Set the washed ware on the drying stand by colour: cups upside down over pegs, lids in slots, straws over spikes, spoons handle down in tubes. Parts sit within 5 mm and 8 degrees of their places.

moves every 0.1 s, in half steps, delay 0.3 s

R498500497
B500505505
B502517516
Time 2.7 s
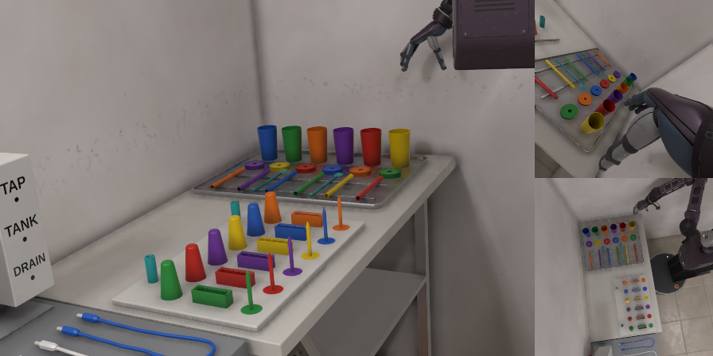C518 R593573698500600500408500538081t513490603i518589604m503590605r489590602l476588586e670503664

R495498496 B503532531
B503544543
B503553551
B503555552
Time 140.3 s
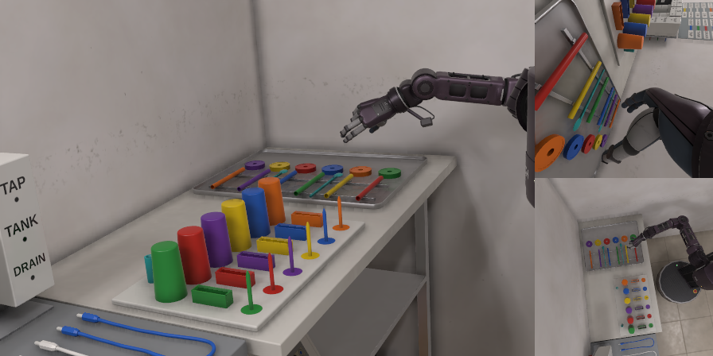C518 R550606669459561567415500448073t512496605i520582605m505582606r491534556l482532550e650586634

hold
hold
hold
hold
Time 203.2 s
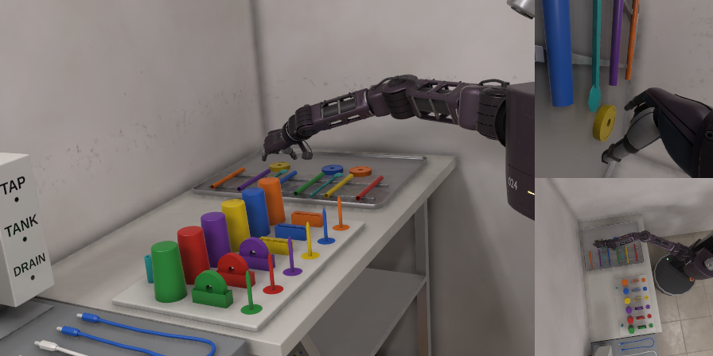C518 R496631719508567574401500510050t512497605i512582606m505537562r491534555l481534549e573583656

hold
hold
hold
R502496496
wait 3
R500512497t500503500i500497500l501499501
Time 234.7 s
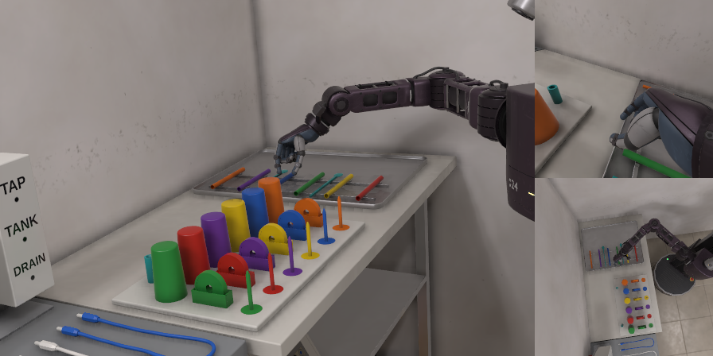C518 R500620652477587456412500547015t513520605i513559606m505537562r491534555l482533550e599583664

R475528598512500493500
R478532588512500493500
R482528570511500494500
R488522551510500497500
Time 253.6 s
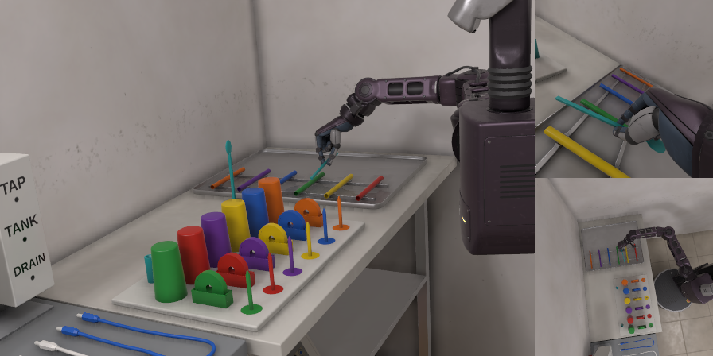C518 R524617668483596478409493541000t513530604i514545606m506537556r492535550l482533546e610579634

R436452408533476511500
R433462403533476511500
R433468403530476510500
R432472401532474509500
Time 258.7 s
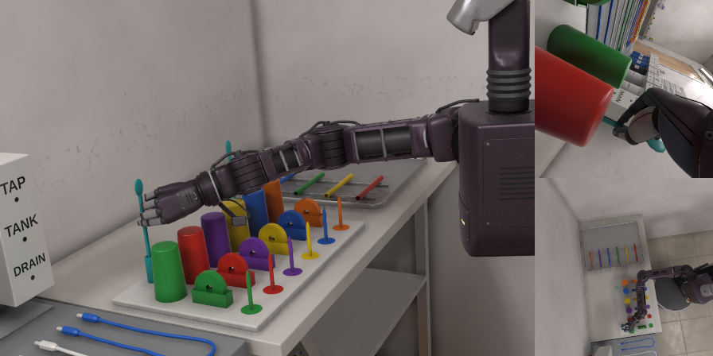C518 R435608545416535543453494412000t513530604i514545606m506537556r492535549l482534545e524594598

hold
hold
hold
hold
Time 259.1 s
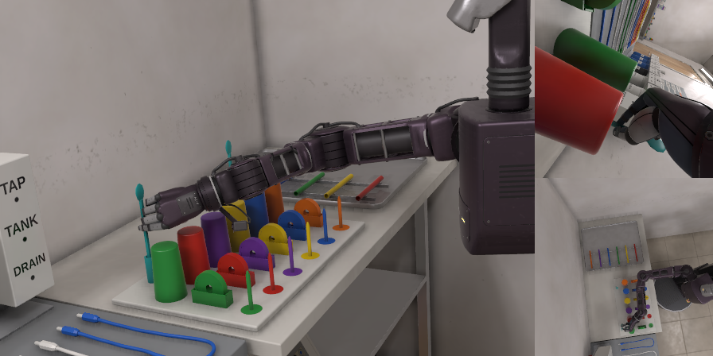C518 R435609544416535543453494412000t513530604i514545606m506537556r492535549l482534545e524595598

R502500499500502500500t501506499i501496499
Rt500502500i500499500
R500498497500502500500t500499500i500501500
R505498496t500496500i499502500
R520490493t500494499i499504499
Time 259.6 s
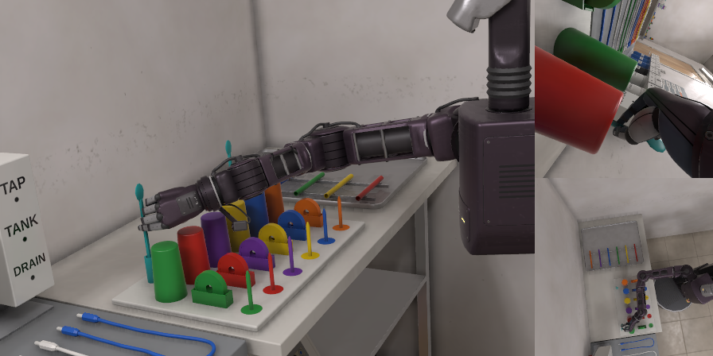C518 R435609545417535543452494413000t512531605i514546606m506537556r492535549l482534545e524595598

R537480493498502501500t500487499i499514499m500500502r500499502l500500501
R546458511494508499500t500491500m500499503r500499504l500499502
R547438537490516500500m500499503l500498503
R546424555487522500500i500503500m500499503r500500504
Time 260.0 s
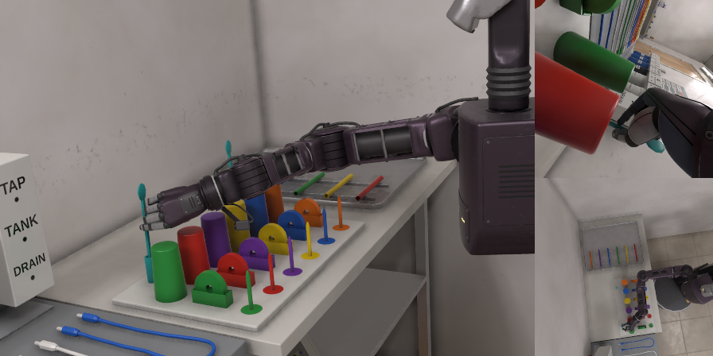C518 R438608544417535544451494413008t512524604i513551605m506537557r492535550l482534545e525595599

R544422562487526500500m500501503r500500502l500500501
R543424568487526500500r500500502l500500501e523460535
R545430574487528500500e531460542
R548440581484528499500l500500501
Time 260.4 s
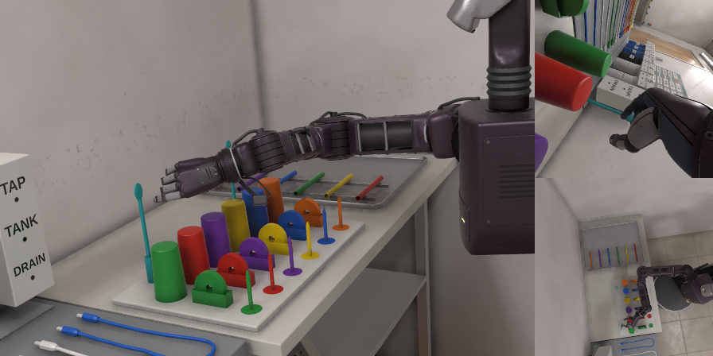C518 R448595554424539552440487421017t512518605i513560605m506536561r492534555l482532548e529590606

R550452585484528499500
R554464589484528499500l500501501
R555476591486528498500
R556488596484528499500
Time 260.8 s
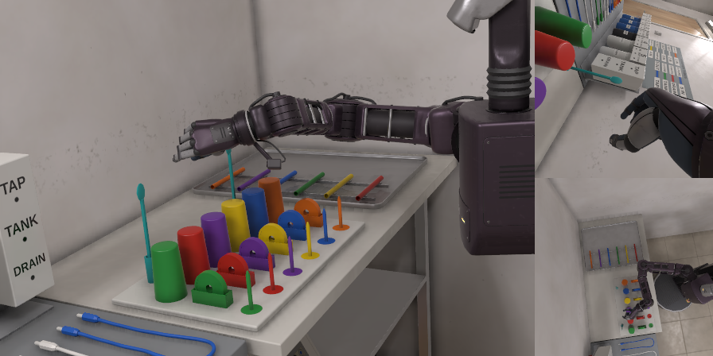C518 R456584568433544559428481433018t512518605i513561605m506537562r492534556l482532549e534584612

R555498594486528501500
R556506596487528500500e591426549
R556508596486528498500e595436547
R559510596484528499500
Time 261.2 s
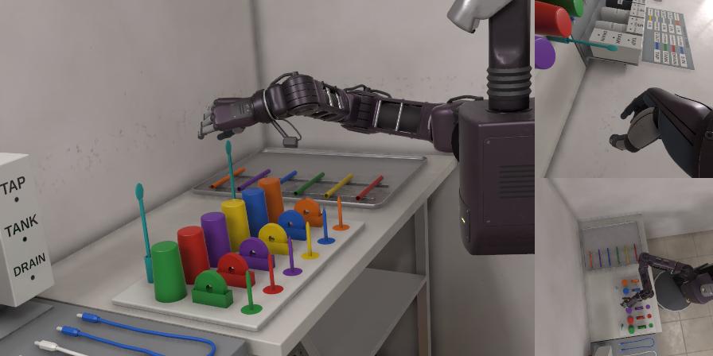C518 R467580587445551566417475450018t512518605i513561605m506537562r492534556l482533550e544583621

R556512593486526498500
R555514594486526498500
R555514594487526500500
R554522592486526501500
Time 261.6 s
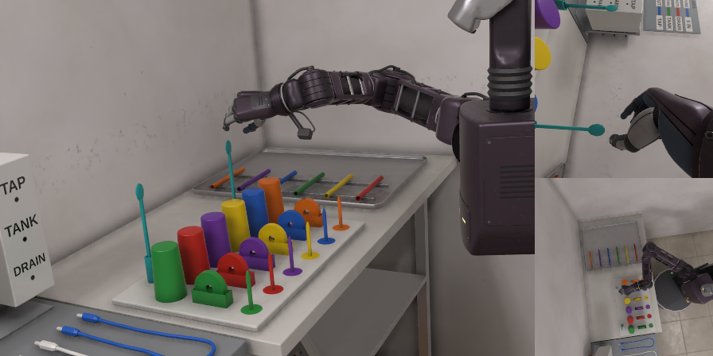C518 R478582606458558570409471469018t512518605i513561605m506537562r492534556l482533550e561574631

R552530591484526499500
R551540589484528499500
R549548586486528498500
R547558580486528498500
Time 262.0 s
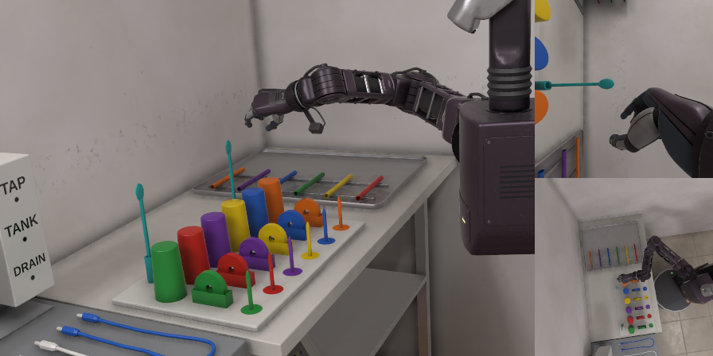C518 R491587628472566569405469491018t512518605i513561605m506537562r492534556l482533550e580579636

R543564575486528501500
R540574570486528501500
R536580565486526498500
R534586559486526498500
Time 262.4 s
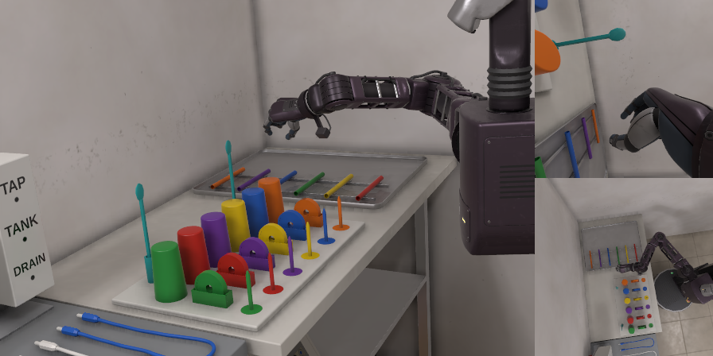C518 R500599644485574566405470512018t512518605i513561605m506537562r492534556l482533550e591581637

R532586556487526500500
R531584555487524500500
R527574547487520500500
R522558536492516499500
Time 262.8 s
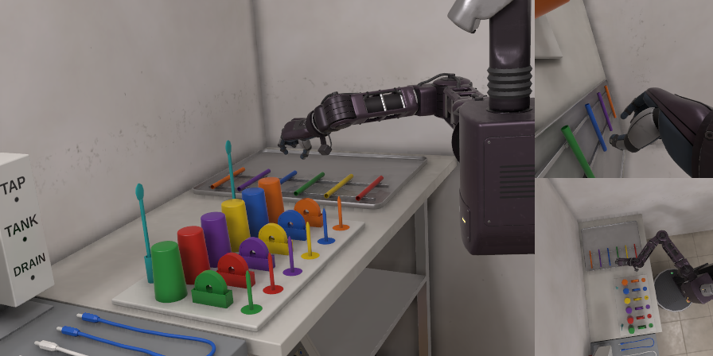C518 R507614656496579561409473530018t512518605i513561605m506537562r492534556l482533550e596582636

R515540524494512499500
R507520512
hold
hold
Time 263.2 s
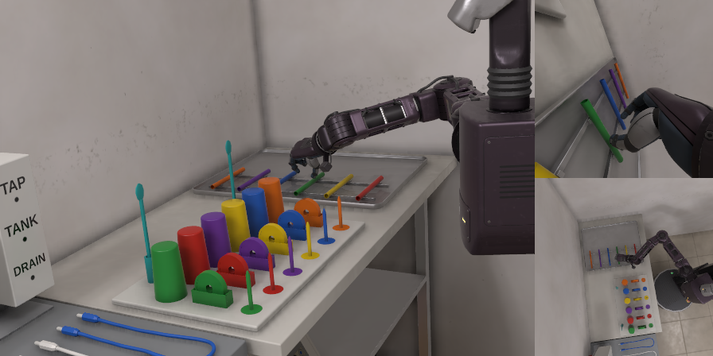C518 R512628665505584555414476544018t512518605i513561605m506537562r492534556l482533550e597583636

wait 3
R498498497
hold
R498498497
hold
hold
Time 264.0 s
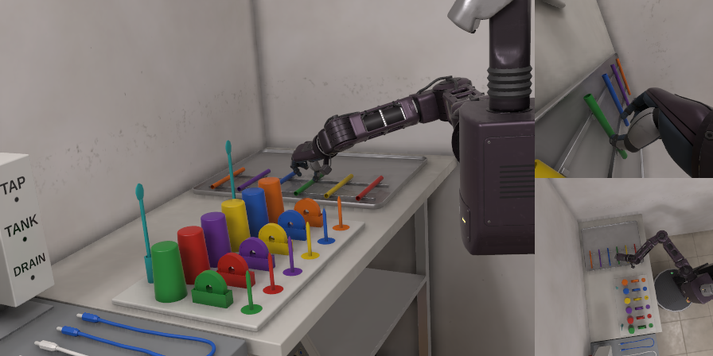C518 R513629666505584554414476545018t512518605i513561605m506537562r492534556l482533550e597583636

hold
R499512498t500505500i500496500
R499522498498502501500
R499526498t500505500i500496500
R502522499t500505500i500496500
R502514499t500504500i500496500
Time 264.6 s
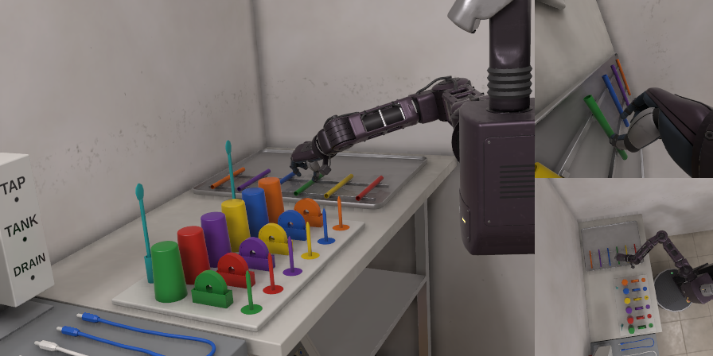C518 R512631665505584554414476545015t512521605i513559605m506537562r492534556l482533550e596584636

R500508497t500504500i500496500
Rt500505500i500496500
Ri500496500
Rt500505500i500495500
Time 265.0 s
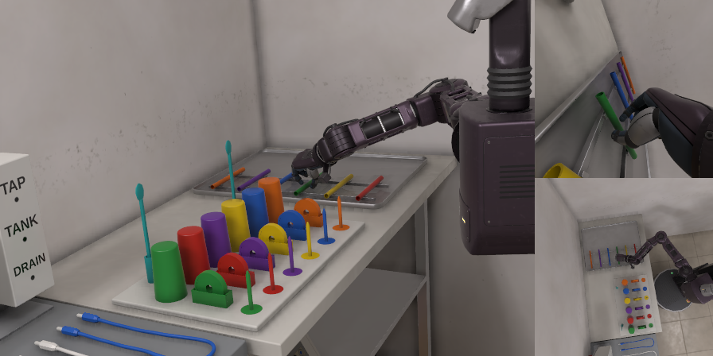C518 R512634666505584553415476546007t512526605i513554605m506537562r492534556l482533550e595584636

Rt500502499i500498499
Rt501506498i501494498m500500499r500500499l501500499
Rt501508497i501493497m500500497r500500497l501500498
Ri501493498
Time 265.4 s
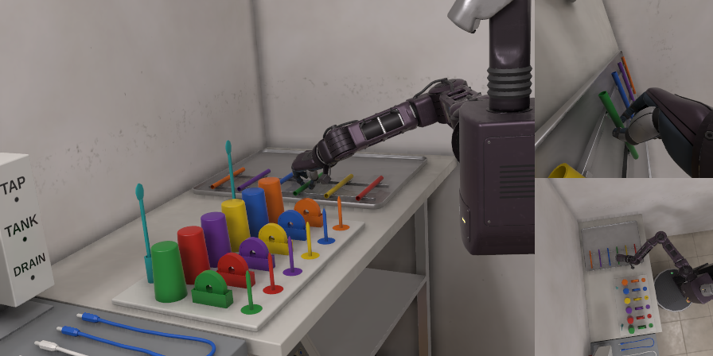C518 R512635665505584553415476546002t512529605i513551606m506537562r492534556l482533550e595584636

R498488494500498500500m500500497l500500498
R496468485497496500500m500500497r500500498l500500498
R495448466490494500500r499500498l500500498
R490434443480492500500
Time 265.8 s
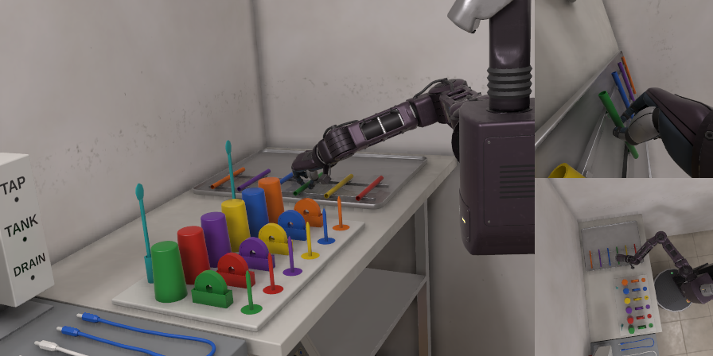C518 R512635665505584553414476546001t513530604i513550605m506537559r492534553l483533548e596584636

R484426425472488499500m500500497r500500498l500500498
R481422414467484499500
R480424410467482499500
R481428407467484499500r500501499l500501499
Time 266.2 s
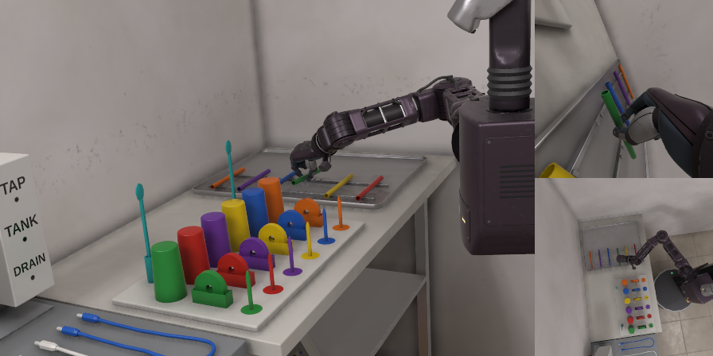C518 R511625657503589546412480544001t513530604i513550605m506537557r491534551l482533546e597582636

R479432404467484499500
R479438401466484498500
R478446397466484498500
R477452395466484498500r499501499
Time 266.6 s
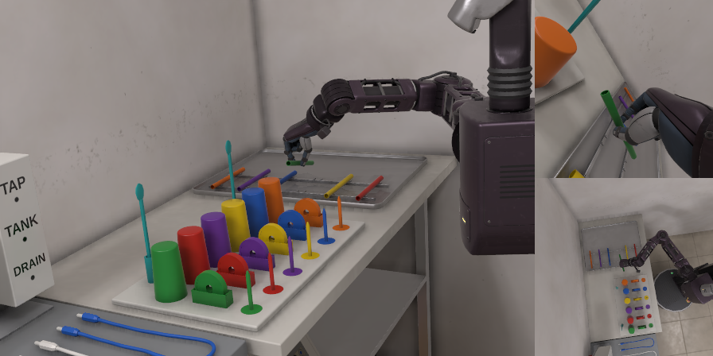C518 R507612641499596528408488538001t513530604i513550605m506537554r492534550l482533545e594581636

R476458393467484499500e456480495
R476464391466484501500e455476493
R478468389466484501500e457476492
R478472389467484499500e456476491
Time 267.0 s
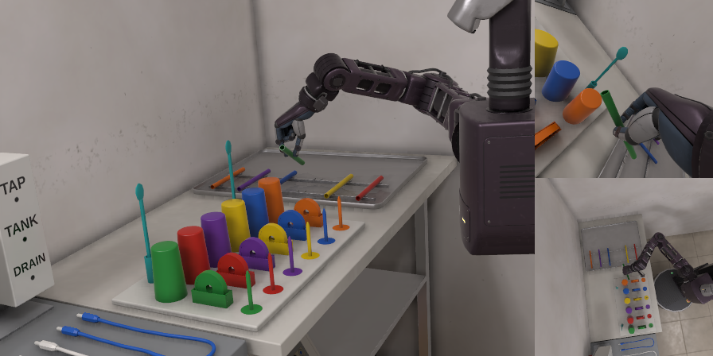C518 R503600618499600502404498528001t513531604i513550605m506537554r491535549l482534544e583578636

R476472391467484499500
R476472391467484499500
R476472391467484499500
R477474388467484499500
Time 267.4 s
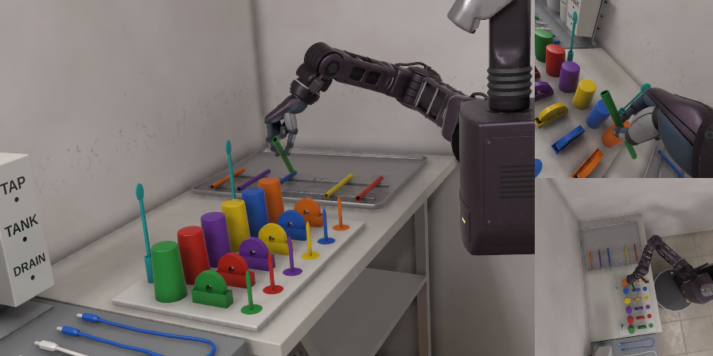C518 R499594598500598482402503518001t513531604i513550605m506537554r491535548l482534544e576575635

R477476388467484499500
R477478388467484499500
R475482386467484499500
R475490386467484499500
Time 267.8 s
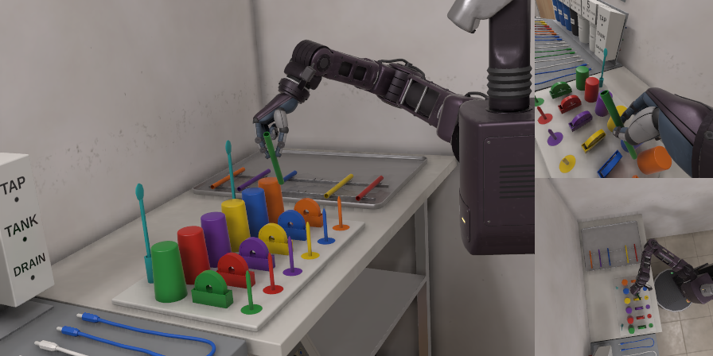C518 R494588573504591459400507505001t513531604i513550605m506537554r491535548l482534544e562572630

R475498386466484501500
R475504386466484501500
R475512386466484501500
R475520386466486501500
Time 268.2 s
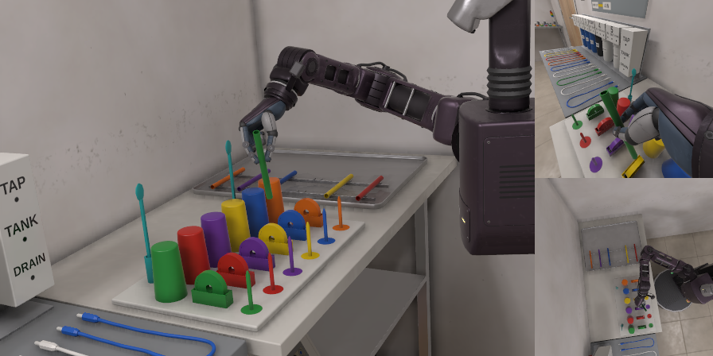C518 R489585553510581442401508494001t513531604i513550605m506537554r491535548l482534544e552572626

R478526389467486499500e441542451
R478530397470486500500e447540452
R481528414476488501500
R487524435481492501500
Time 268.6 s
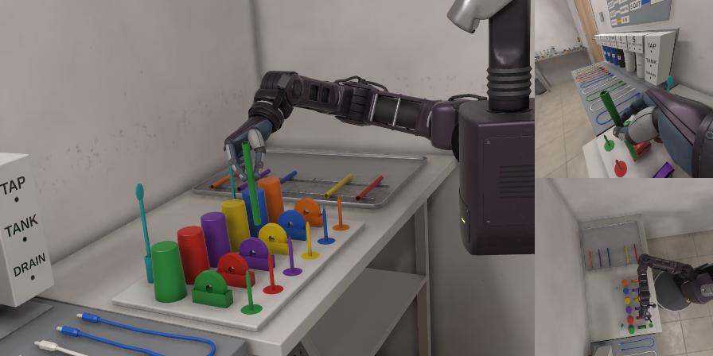C518 R485587530518566427402505481001t513531604i513550605m506537554r491535548l482534544e540578618

R493512460488496501500
hold
hold
R502500499500500500500
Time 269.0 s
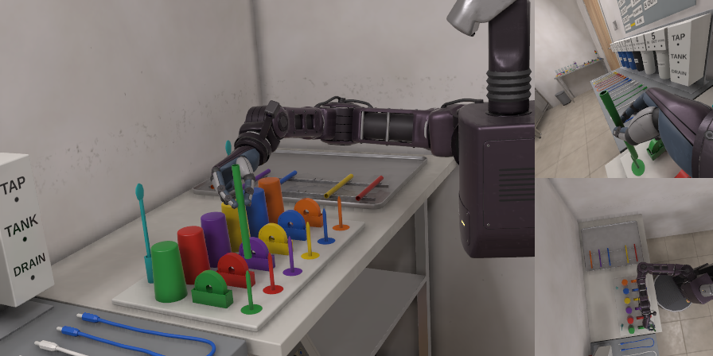C518 R481591512525552418404502472001t513531604i513550605m506537554r491535548l482534544e531586608

hold
hold
hold
R502500499
